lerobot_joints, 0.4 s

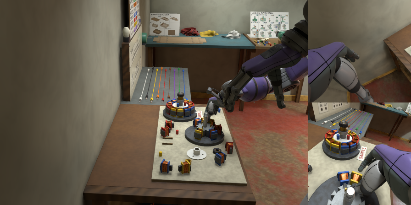R joints 18 43 -26 107 0 -100 128, 407 -380 75, 36 -4 -93, -9 -100 1, 23, tips 16 20 124, 15 72 126, 6 44 71, -10 41 63. L joints 88 65 -50 124 71 -96 51, 420 242 415, 0 0 -100, -100 0 0, 96, tips 15 12 123, 21 -106 124, 4 -106 125, -13 -107 122. Torso joints 530. Base. Camera 645 870 684, 0 -92 -39, -100 0 1
{"right_j1.pos": 18.5, "right_j2.pos": 43.0, "right_j3.pos": -26.1, "right_j4.pos": 107.1, "right_j5.pos": 0.3, "right_j6.pos": -99.9, "right_j7.pos": 127.9, "right_grip.pos": 24, "right_thumb_x.pos": 15.6, "right_thumb_y.pos": 20.5, "right_thumb_z.pos": 124.3, "right_index_x.pos": 15.1, "right_index_y.pos": 72.4, "right_index_z.pos": 125.6, "right_middle_x.pos": 6.3, "right_middle_y.pos": 44.0, "right_middle_z.pos": 71.1, "right_ring_x.pos": -10.0, "right_ring_y.pos": 41.3, "right_ring_z.pos": 62.5, "left_j1.pos": 87.9, "left_j2.pos": 64.5, "left_j3.pos": -49.6, "left_j4.pos": 123.9, "left_j5.pos": 71.5, "left_j6.pos": -96.0, "left_j7.pos": 51.3, "left_grip.pos": 100, "left_thumb_x.pos": 15.1, "left_thumb_y.pos": 12.0, "left_thumb_z.pos": 123.1, "left_index_x.pos": 21.1, "left_index_y.pos": -105.7, "left_index_z.pos": 124.2, "left_middle_x.pos": 4.0, "left_middle_y.pos": -106.2, "left_middle_z.pos": 125.3, "left_ring_x.pos": -12.5, "left_ring_y.pos": -106.9, "left_ring_z.pos": 121.5, "t1.pos": 530.3, "forward.pos": 0.0, "left.pos": 0.0, "turn_left.pos": 0.0}

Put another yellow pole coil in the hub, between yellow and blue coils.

{"right_j1.pos": 19.8, "right_j2.pos": 43.8, "right_j3.pos": -25.1, "right_j4.pos": 108.5, "right_j5.pos": 1.9, "right_j6.pos": -101.5, "right_j7.pos": 125.7, "right_grip.pos": 28, "right_thumb_x.pos": 14.8, "right_thumb_y.pos": 17.4, "right_thumb_z.pos": 124.8, "right_index_x.pos": 15.1, "right_index_y.pos": 72.4, "right_index_z.pos": 125.1, "right_middle_x.pos": 6.1, "right_middle_y.pos": 43.7, "right_middle_z.pos": 74.0, "right_ring_x.pos": -10.0, "right_ring_y.pos": 40.9, "right_ring_z.pos": 65.4, "left_j1.pos": 88.0, "left_j2.pos": 64.5, "left_j3.pos": -49.6, "left_j4.pos": 123.9, "left_j5.pos": 71.5, "left_j6.pos": -96.0, "left_j7.pos": 51.3, "left_grip.pos": 100, "left_thumb_x.pos": 15.1, "left_thumb_y.pos": 12.0, "left_thumb_z.pos": 123.1, "left_index_x.pos": 21.1, "left_index_y.pos": -105.7, "left_index_z.pos": 124.2, "left_middle_x.pos": 4.0, "left_middle_y.pos": -106.2, "left_middle_z.pos": 125.3, "left_ring_x.pos": -12.5, "left_ring_y.pos": -106.9, "left_ring_z.pos": 121.5, "t1.pos": 530.3, "forward.pos": 0.0, "left.pos": -0.1, "turn_left.pos": 0.0}
